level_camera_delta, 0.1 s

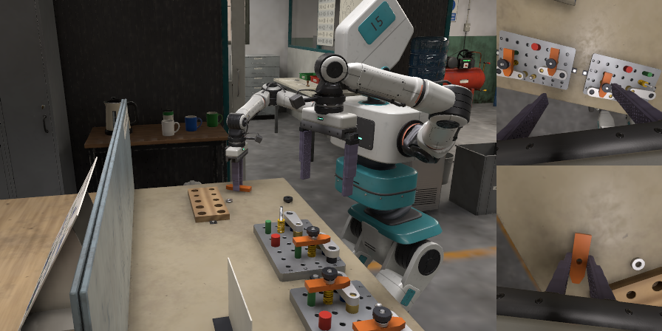R -42 607 1653, 1 100 0, -30 0 -95, 30. L 177 350 982, 0 100 0, -56 0 83, 128. Base. Camera 1476, 0 30 95, 100 0 0

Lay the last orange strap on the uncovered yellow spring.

R511480468500468501470 L500500499 B500500500
